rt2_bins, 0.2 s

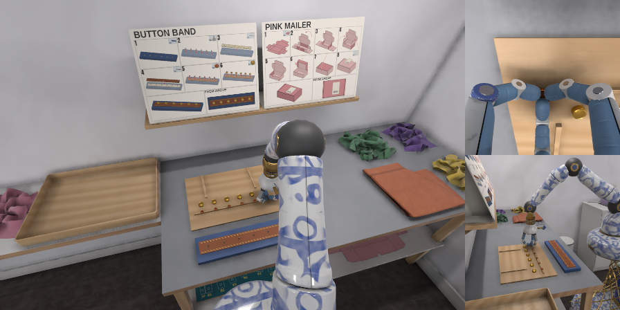R 543 -159 19, 0 0 -100, 51 86 0, 7, tips 0 -12 133, 10 6 133, -10 6 133. Base. Head -15 41. Camera 22 129 768, 73 -19 -66, -26 -97 0

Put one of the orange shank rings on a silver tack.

0 123 128 139 128 128 128 255 128 128 128 128 128 128 128 128 128 128 128 128 128 128
